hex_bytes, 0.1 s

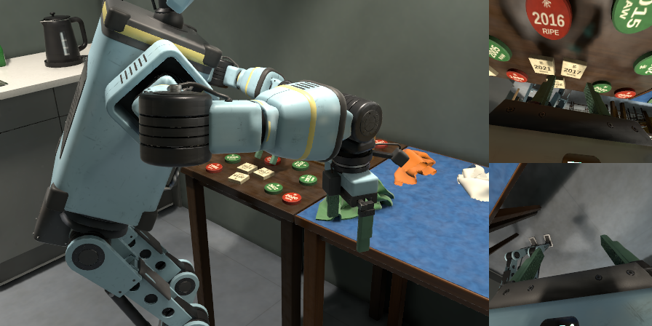R 167 485 763, 0 100 0, 27 0 -96, 110. L 42 624 1391, -39 85 -34, 66 0 -75, 56. Base. Camera 1442, -2 42 91, 100 4 0

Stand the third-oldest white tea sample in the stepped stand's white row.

80080080080080080000080E80281D8008008007DD800800800
